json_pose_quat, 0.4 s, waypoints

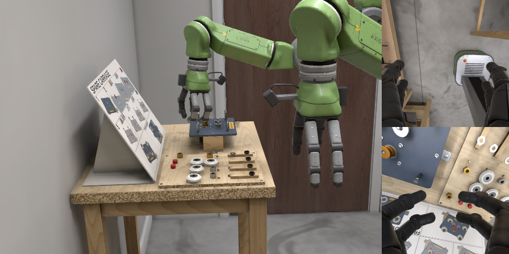R 606 -192 931, 13 6 -99, -36 93 0, 46, tips 19 -36 137, 18 26 131, -18 24 131, -18 -24 131. L 386 364 1009, 0 0 -100, 0 -100 0, 126, tips 18 74 147, 18 -74 147, -18 -74 147, -18 74 147. Base. Camera 584 1164 1336, 2 -95 -30, -100 -1 -5
{"right": {"position": [0.606, -0.192, 0.931], "rotation": [0.071, -0.183, 0.980, 0.015], "gripper": 0.046, "thumb": [0.019, -0.036, 0.137], "index": [0.018, 0.026, 0.131], "middle": [-0.018, 0.024, 0.131], "ring": [-0.018, -0.024, 0.131]}, "left": {"position": [0.386, 0.364, 1.009], "rotation": [0.000, -1.000, 0.000, 0.000], "gripper": 0.126, "thumb": [0.018, 0.074, 0.147], "index": [0.018, -0.074, 0.147], "middle": [-0.018, -0.074, 0.147], "ring": [-0.018, 0.074, 0.147]}, "base": [0.000, 0.000, 0.000]}

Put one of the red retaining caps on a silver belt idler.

{"right": {"position": [0.629, -0.167, 0.918], "rotation": [0.103, -0.191, 0.976, 0.018], "gripper": 0.026, "thumb": [0.019, -0.023, 0.131], "index": [0.018, 0.018, 0.131], "middle": [-0.018, 0.017, 0.131], "ring": [-0.018, -0.017, 0.131]}}
